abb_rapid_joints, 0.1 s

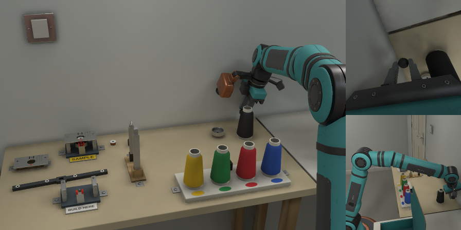R joints 30 16 91 14 60 -105, 779 -359 62, 29 7 -95, -90 36 -25, 28. Camera -184 581 734, 74 -48 -47, -54 -84 1
MoveAbsJ [29.9,16.5,90.7,14.1,60.5,-105.4], vmax, fine, tool0;
g_MoveTo 27.8;

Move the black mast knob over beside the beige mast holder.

MoveAbsJ [27.5,12.0,90.9,12.4,63.5,-99.0], vmax, fine, tool0;
g_MoveTo 20.5;
